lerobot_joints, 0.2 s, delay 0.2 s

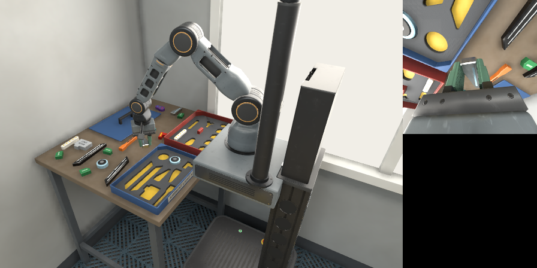R joints -14 41 109 0 30 58, 480 106 904, 1 0 -100, 69 72 0, 28. Torso joints 587. Base. Camera -226 857 1606, 41 -73 -55, -87 -50 1
{"j1.pos": -14.2, "j2.pos": 40.7, "j3.pos": 109.0, "j4.pos": -0.2, "j5.pos": 30.0, "j6.pos": 58.2, "grip.pos": 30, "t1.pos": 586.6, "forward.pos": 0.0, "left.pos": 0.0, "turn_left.pos": 0.0}

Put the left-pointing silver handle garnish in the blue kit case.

{"j1.pos": -17.4, "j2.pos": 35.5, "j3.pos": 120.2, "j4.pos": 0.5, "j5.pos": 24.3, "j6.pos": 21.1, "grip.pos": 0, "t1.pos": 586.6, "forward.pos": 0.0, "left.pos": 0.0, "turn_left.pos": 0.0}
